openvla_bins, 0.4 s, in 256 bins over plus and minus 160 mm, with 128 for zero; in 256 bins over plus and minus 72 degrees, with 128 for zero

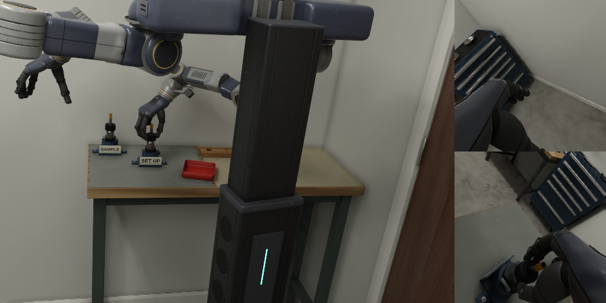R -264 -57 1692, -11 92 37, -79 14 -60, 33, tips 15 23 124, 24 71 125, 6 72 125, -10 41 66, -21 39 59. L -476 -148 1291, -8 87 49, 96 19 -19, 96, tips 15 12 123, 21 -106 124, 4 -106 125, -13 -107 122, -28 -104 102. Base. Camera 704, 11 -92 -37

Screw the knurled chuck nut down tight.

128 128 128 129 123 126 47 128 131 128 128 126 128 128 126 128 128 128 128 128 128 129 128 128 128 128 128 128 255 128 128 128 128 128 128 128 128 128 128 128 128 128 128 128 128 128 128
